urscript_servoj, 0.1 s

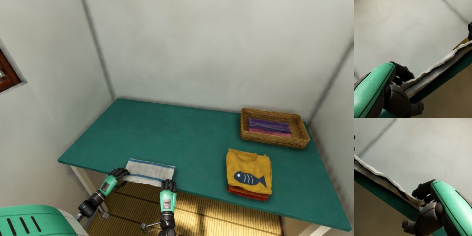R joints 13 30 -20 125 -28 -19 53, 586 -113 794, 80 26 -53, 51 16 85, 45, tips 15 17 124, 22 77 125, 4 77 126, -13 77 122, -28 79 109. L joints 9 24 -14 127 -10 -16 29, 576 116 798, 81 -27 -53, -50 17 -85, 44, tips 15 -17 124, 21 -76 126, 4 -76 125, -13 -77 122, -28 -79 109. Torso joints 106. Base. Camera 146 -350 1651, 74 26 -62, 31 -95 -4
servoj([0.2298, 0.5323, -0.3411, 2.1771, -0.4845, -0.3235, 0.9183]) # right
rq_move(136) # right
set_thumb([0.015, 0.017, 0.124]) # right
set_index([0.022, 0.077, 0.125]) # right
set_middle([0.004, 0.077, 0.126]) # right
set_ring([-0.013, 0.077, 0.122]) # right
set_little([-0.028, 0.079, 0.109]) # right
servoj([0.1486, 0.4176, -0.2473, 2.2143, -0.1760, -0.2741, 0.5138]) # left
rq_move(138) # left
set_thumb([0.015, -0.017, 0.124]) # left
set_index([0.021, -0.076, 0.126]) # left
set_middle([0.004, -0.076, 0.125]) # left
set_ring([-0.013, -0.077, 0.122]) # left
set_little([-0.028, -0.079, 0.109]) # left
set_torso([0.106])
set_base([0.000, 0.000, 0.0000])

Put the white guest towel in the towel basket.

servoj([0.2168, 0.5343, -0.3378, 2.1851, -0.4855, -0.3238, 0.9179]) # right
rq_move(144) # right
set_index([0.022, 0.074, 0.125]) # right
set_middle([0.004, 0.073, 0.125]) # right
set_little([-0.028, 0.080, 0.109]) # right
servoj([0.1477, 0.4168, -0.2475, 2.2130, -0.1766, -0.2726, 0.5134]) # left
rq_move(140) # left
set_index([0.021, -0.075, 0.126]) # left
set_middle([0.005, -0.076, 0.125]) # left
set_ring([-0.012, -0.077, 0.122]) # left
set_base([0.000, 0.000, -0.0001])
